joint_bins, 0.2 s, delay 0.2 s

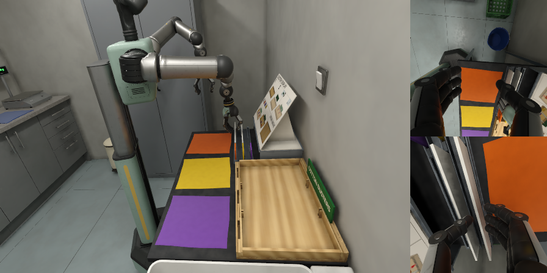R joints 84 6 -109 84 -72 -12 14, 518 -1 84, 12 -7 -99, -90 42 -14, 21, tips 0 -20 145, 23 19 146, 0 19 146, -23 19 146. L joints 126 49 -124 133 -71 12 -26, 401 236 271, 0 0 -100, 96 -27 0, 65, tips 0 42 145, 23 -40 147, 0 -40 147, -23 -40 147. Torso joints 872. Base. Camera 217 -1206 682, 9 89 -45, 98 -16 -11

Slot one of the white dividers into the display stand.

126 127 126 124 130 127 126 42 128 128 128 128 128 128 128 128 128 128 128 128 128 129 128 128 128 128 127 130 128 128 128 128 128 128 128 128 128 128 128 128 128 128 128 128
